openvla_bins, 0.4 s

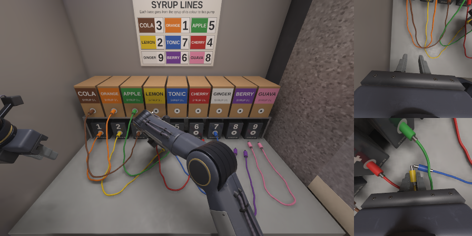R -65 148 692, 28 61 74, 75 34 -57, 16. L -386 110 393, 0 55 83, 100 0 0, 30. Base. Head 0 31. Camera 515, 0 -86 -52

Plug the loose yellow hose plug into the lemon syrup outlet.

123 92 111 138 110 108 0 128 128 128 128 128 128 70 128 128 128 128 128
